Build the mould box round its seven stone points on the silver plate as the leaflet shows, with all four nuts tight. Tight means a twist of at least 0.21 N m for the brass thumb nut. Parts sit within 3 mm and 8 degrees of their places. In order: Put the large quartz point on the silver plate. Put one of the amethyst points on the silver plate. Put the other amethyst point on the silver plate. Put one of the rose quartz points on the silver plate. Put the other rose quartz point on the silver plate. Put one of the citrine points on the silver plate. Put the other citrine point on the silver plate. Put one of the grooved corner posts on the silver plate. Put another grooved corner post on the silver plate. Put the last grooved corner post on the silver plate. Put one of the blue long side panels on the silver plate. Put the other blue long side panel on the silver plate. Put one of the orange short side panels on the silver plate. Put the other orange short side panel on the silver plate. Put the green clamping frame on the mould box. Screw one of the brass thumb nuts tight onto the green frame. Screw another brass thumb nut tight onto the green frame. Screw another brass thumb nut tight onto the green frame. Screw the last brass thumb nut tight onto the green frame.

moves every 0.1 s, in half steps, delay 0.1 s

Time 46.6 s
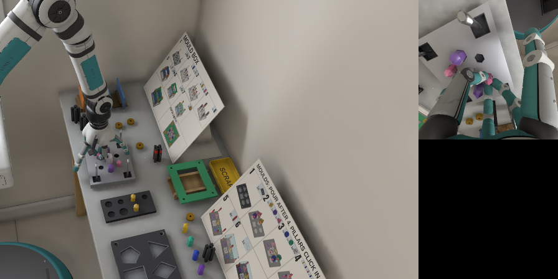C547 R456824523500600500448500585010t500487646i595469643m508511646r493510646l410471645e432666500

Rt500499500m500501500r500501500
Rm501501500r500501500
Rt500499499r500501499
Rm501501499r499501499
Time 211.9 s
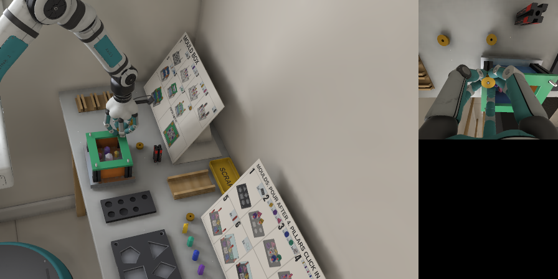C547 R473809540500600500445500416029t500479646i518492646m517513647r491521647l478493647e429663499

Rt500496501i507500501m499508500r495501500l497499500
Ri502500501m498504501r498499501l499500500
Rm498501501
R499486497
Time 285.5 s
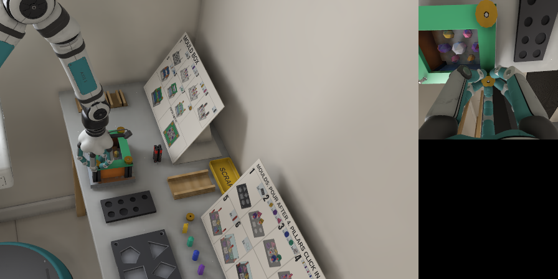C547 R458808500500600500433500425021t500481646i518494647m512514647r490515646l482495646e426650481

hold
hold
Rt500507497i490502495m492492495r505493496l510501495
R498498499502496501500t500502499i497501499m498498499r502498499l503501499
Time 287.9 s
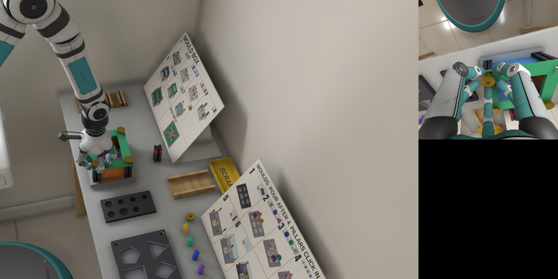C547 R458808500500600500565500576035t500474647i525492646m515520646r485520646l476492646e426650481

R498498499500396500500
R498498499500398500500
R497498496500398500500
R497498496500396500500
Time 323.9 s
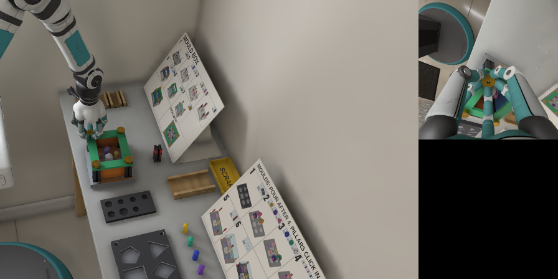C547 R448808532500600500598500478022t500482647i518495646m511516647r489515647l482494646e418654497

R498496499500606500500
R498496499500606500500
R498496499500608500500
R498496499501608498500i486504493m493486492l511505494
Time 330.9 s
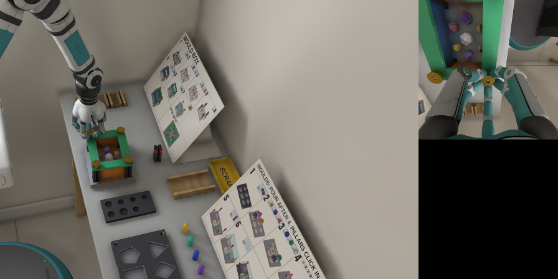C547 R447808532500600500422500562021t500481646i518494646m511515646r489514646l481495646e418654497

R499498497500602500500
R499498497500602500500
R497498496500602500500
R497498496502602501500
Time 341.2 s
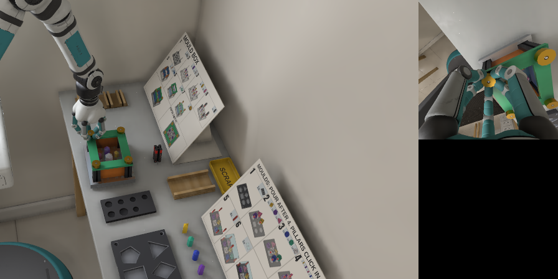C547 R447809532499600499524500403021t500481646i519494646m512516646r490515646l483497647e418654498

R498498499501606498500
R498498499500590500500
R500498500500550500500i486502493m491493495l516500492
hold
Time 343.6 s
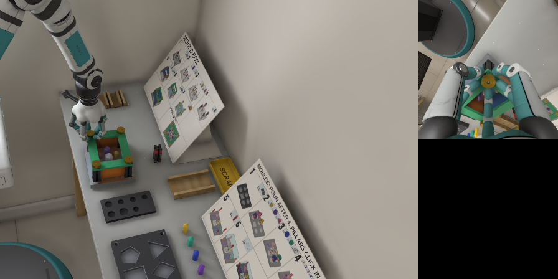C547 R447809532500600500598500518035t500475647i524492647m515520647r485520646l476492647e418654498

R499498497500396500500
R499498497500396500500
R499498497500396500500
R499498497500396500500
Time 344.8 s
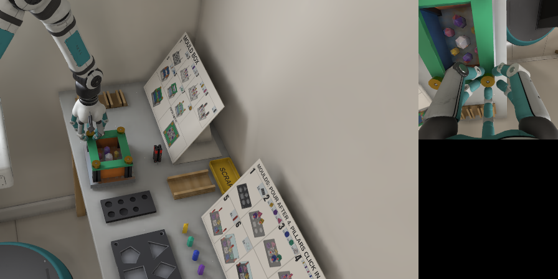C547 R447808532500600500413500549035t500475647i524492647m515521647r485520646l476492647e418654497

R499498497502396501500
R499498497502404501500
R499498497500440500500
hold
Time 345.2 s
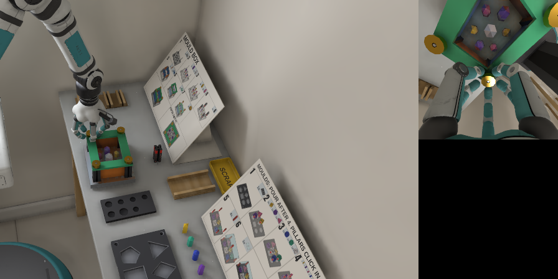C547 R447808532500600500402500479035t500475647i524492647m515521647r485520646l476492647e418654497

hold
hold
Rt500503500i497501500m498497500r502498500l504501500
Rt500505500i495501500m497496500r502497500l505502500
R499498497500502500500r502497500l505502500
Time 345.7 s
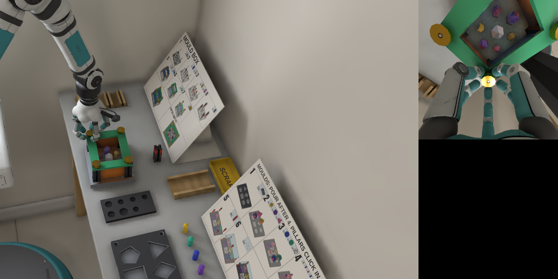C547 R447808532500600500403500476033t500476647i523493647m514520647r486520646l477493647e418654497

R499498497500508500500t500505500i495501500m497496500r502496500l506502500
R499498497500522500500t500505500i495502500m497496500r503496500l506502500
R499498497500542500500t500500499i499500500m498498500l501500499
R497500496500570500500t500499499m500500499r503496500
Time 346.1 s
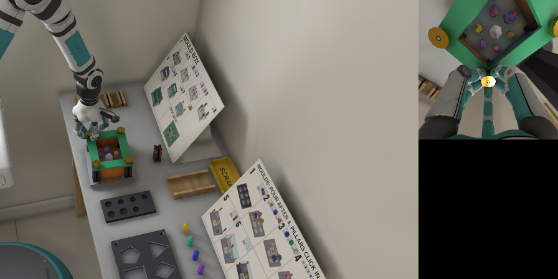C547 R448808532500600500401500488024t500480647i519493648m512517648r488516647l481495648e418654497

R497500496500592500500t500505498i493503497m496494497r503496498l508502496
R499498497500602500500t500512495i485506492m491488492r507491493l517504492
R499498497500604500500t500517492i479508487m487483488r511485488l524506487
R497498496500604500500t500517491i478507486m487482487r511483487l524506486
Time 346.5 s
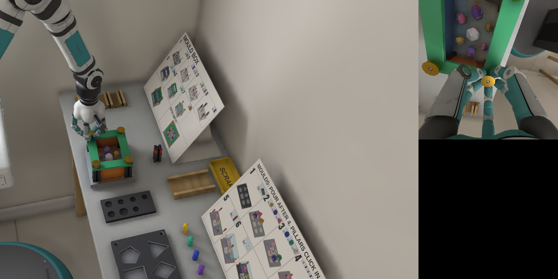C547 R448808532500600500416500554022t500480647i518494647m511516647r490515646l482495647e418654497

R497498496500604500500r510483488
R496498498500604500500
R496498498500604500500m489481488
R496498498500604500500
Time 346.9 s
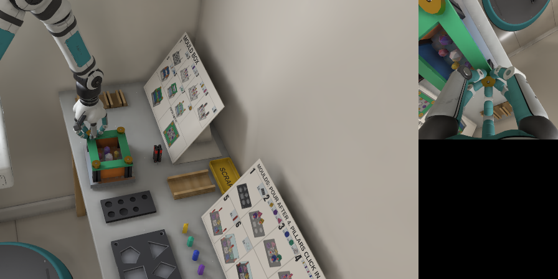C547 R448809532500600500469500595021t500481647i518494647m510516646r490514646l482495647e418654497

R496498498500604500500
R496496498500604500500
R496496498500604500500
R496498498500604500500
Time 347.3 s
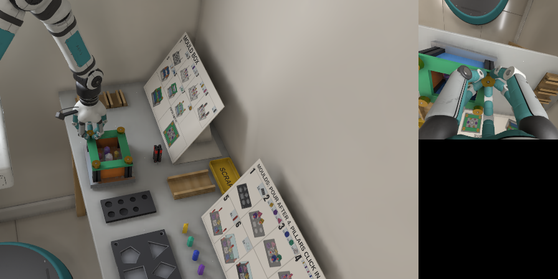C547 R448809532500600500545500589021t500481647i518494647m510516646r490514646l482495647e418654498

R496496498500604500500
R496496498500604500500
R496498498503604499500
R496496498501604498500i479506487m490480487r509482488l522507487
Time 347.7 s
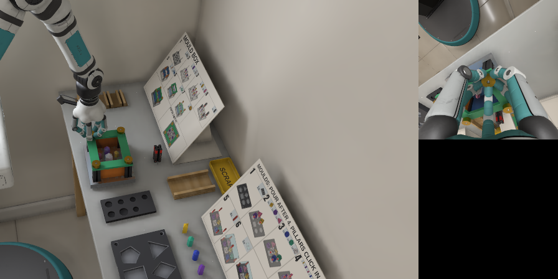C547 R448809532500600499595500532021t500481646i518494647m510516647r490515646l482495647e418655498

R496496500500604500500
R497496501500604500500
R498496499500604500500
R498496499502604501500
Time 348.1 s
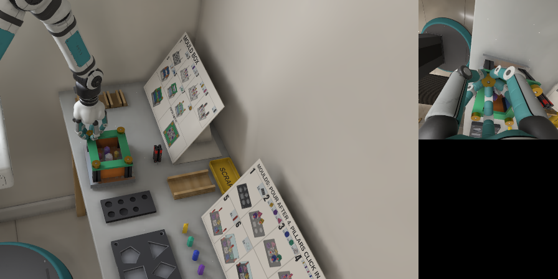C547 R447809532500600499585500447021t500482646i518494647m511516647r491515646l483496647e418655498

R498496499503606499500i478507487r507480488l522504488
R498496499501606498500
R498496499500602500500i480512487m485484487r503477487l522498488
R498496499500590500500t500516491i483516488m482487488r501476488l523494488
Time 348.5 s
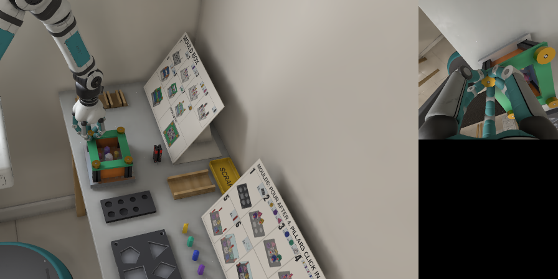C547 R447809532500600500523500403021t500482646i515488646m516511646r496518645l483501646e418654497

R498496499500578500500i484518488m481489489r498475488l523492488
R498496499500572500500i484520488m480490489r497474488l524490488
R498496499500566500500i485521488m480491489l524489488
R498496499500542500500t501516491i485523487m479492489l524487488
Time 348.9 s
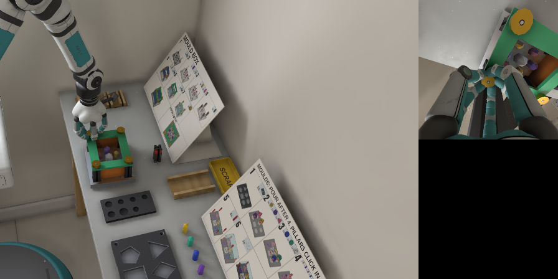C547 R447809532500600500472500404021t500482646i515488646m516510646r496518645l483502646e418654498

R498496499500518500500t501516491i486524487m478492489l525486487
Ri485524486m475492487l524487488
hold
Rt501515491m473493487
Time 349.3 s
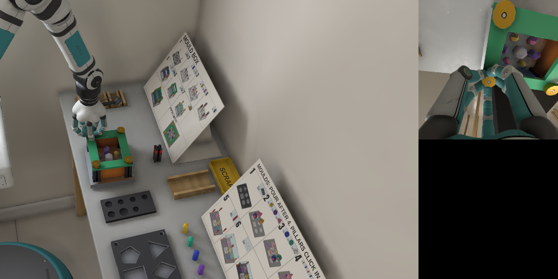C547 R447809532500600500455500411021t500482646i515488646m517510646r489513646l484500646e418654498

hold
hold
R499494497
Rt501515492i485524487r506479487l525488487
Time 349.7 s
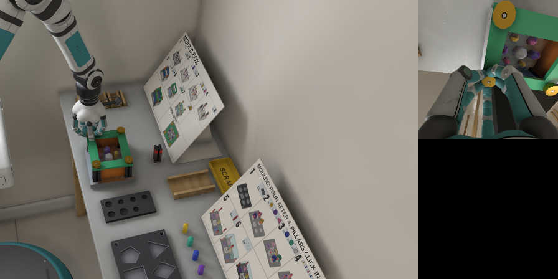C547 R447809532499600500456500410021t500482646i515488646m515511646r488513646l483499647e418654498

hold
Rt501515491m476490486r510482487l525491486
hold
Rt500508496i490510494m490493494r505491494l513499494
Rt500500501i499500500m500499500r500499500l500501500
Rt500499500i501500500m501500500r499500500l499500500
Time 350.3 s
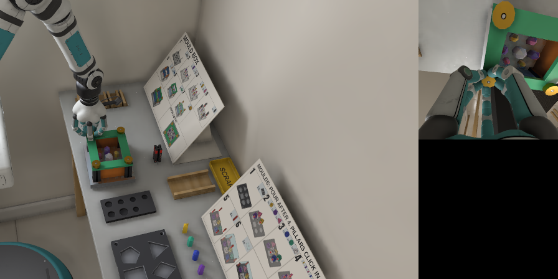C547 R447809532500600500455500411021t500482646i516490647m513514647r486512646l483497647e418654497

Rr499500500
Rt500499499i501501499m499501499
R499498497i501501499m499501499r499500499l499498499
Rt500495499i505500499m501504499r497504499l495497499
Rt500492500i510501499m503508499r496508500l490494499
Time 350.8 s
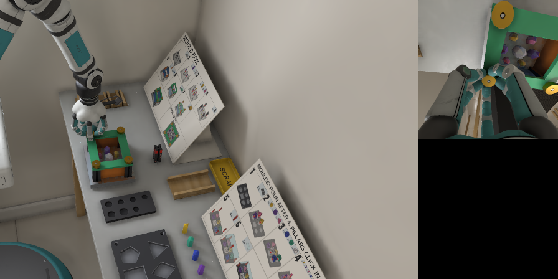C547 R447808532500600500454500411025t500480647i518488647m515515647r485513646l481497647e418654497

Rt500489500i513501500m505511500r496512501l489494500
Rt500489500i512500500m506511500r495513501l489495500
Rt500489500i511499500m506509500r495511500l490496500
Rt500493500i507499500m504506500r496507500
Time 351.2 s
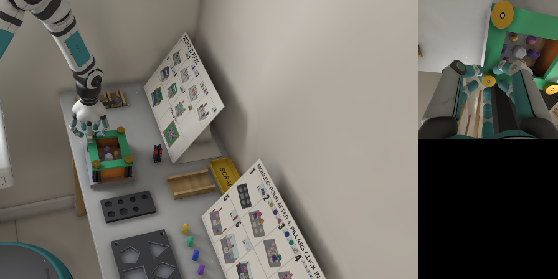C547 R447808532500600500454500411049t500467646i531489646m520526646r480525646l469490646e418654497

hold
hold
R499488497500498500500
R497468496500494500500
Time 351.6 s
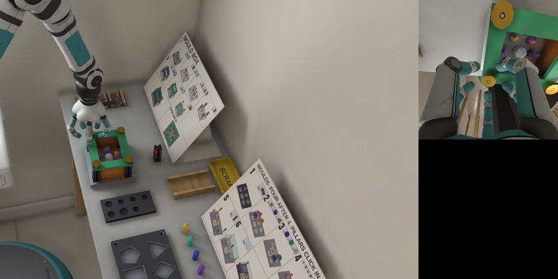C547 R447808532500600500454500411060t500462646i536488646m523530646r477530646l464488646e418654497

R497452494500478500500
R494448490500452500500
R491450488500434500500
R491452488500424500500
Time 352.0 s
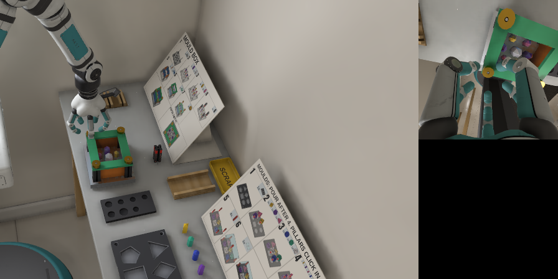C547 R447800531500600500472500404060t500462646i536488646m523531646r477530646l464488646e414649492

R491452488500420500500
R491452488500420500500
R490452485500422500500
R490450485500422500500
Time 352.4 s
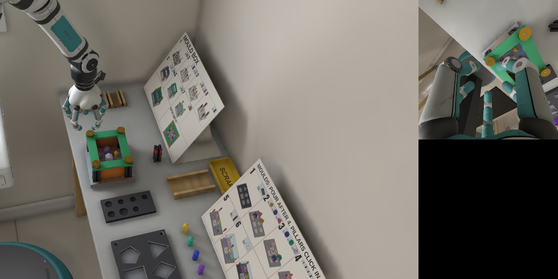C547 R445790529500600500530500405060t500462646i536488646m523531646r477530646l464488646e407643484

R491452488499424502500
R491456488499428502500
R492464489500440500500
R495474493500456500500
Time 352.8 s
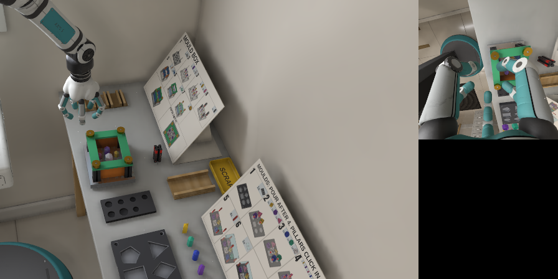C547 R443779527500600500577500436060t500462646i536488646m523531646r477530646l464488646e400639477

R497484494499474502500
hold
R501496498500498500500
hold
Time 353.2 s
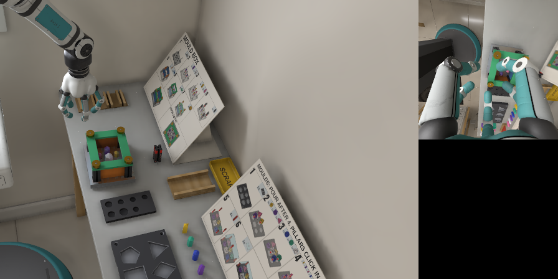C547 R442776526500600499589500454060t500462646i536488646m523531646r477530646l464488646e398638474

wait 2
R499500497
hold
R499500497
hold
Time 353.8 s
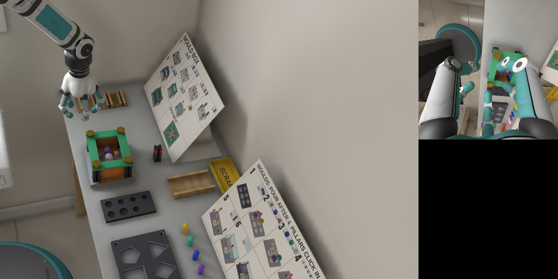C547 R442776526500600499589500454060t500462646i536488646m523531646r477530646l464488646e398638474

hold
hold
hold
hold
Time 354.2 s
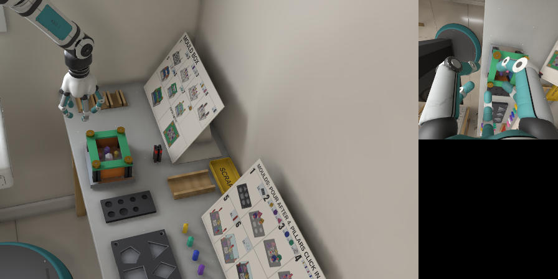C547 R442776526500600499589500454060t500462646i536488646m523531646r477530646l464488646e398638474

hold
hold
hold
hold
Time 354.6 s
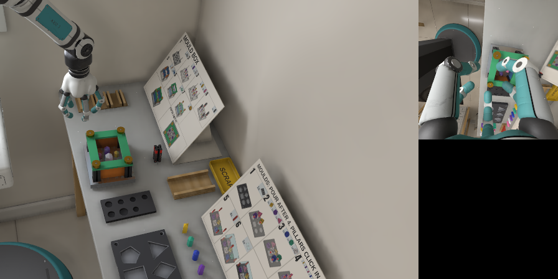C547 R442776526500600499589500454060t500462646i536488646m523531646r477530646l464488646e398638474

done
